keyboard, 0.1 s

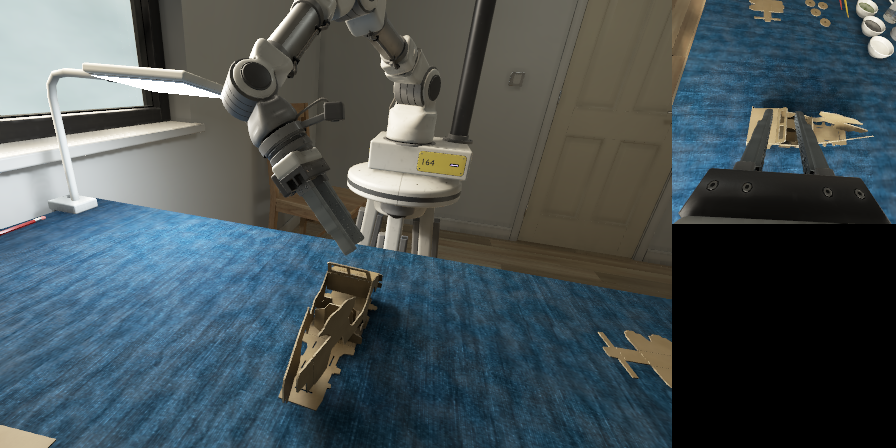R 35 205 441, 62 74 -26, -32 -7 -94, 32. Camera 326, 3 38 92, 100 -7 0

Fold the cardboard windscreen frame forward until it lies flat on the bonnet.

> f8
